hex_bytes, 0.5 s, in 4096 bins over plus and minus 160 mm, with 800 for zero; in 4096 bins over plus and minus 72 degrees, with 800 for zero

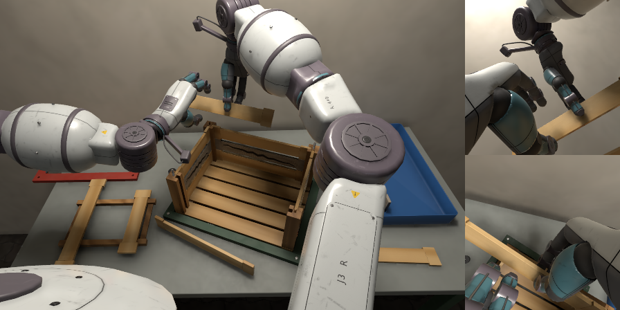R -26 503 706, -20 83 -52, 30 56 77, 3, tips 21 44 153, 29 68 154, 6 67 155. L -105 473 677, 30 61 73, -24 79 -56, 59, tips 22 -18 154, 30 -97 155, 6 -97 155. Base. Camera 764, -2 71 71, 100 3 0

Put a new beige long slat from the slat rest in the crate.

6234D99EB6C57F5808FEF8008008008008008008008008003BF96479C5BC8B99057E7800800800800800800800800800800800800
